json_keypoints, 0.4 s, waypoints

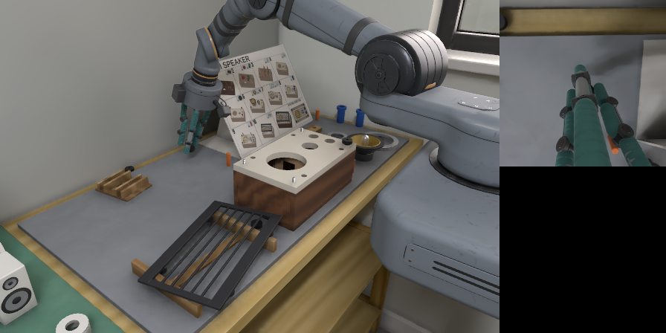R 777 -104 64, 32 6 -95, 64 -75 16, 28. Base. Camera 20 584 524, 55 -70 -47, -79 -62 0
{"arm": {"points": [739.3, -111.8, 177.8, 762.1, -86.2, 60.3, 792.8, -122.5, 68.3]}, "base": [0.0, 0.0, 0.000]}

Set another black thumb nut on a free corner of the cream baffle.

{"arm": {"points": [621.9, -189.2, 234.2, 642.0, -162.8, 116.7, 673.8, -193.3, 123.8]}}
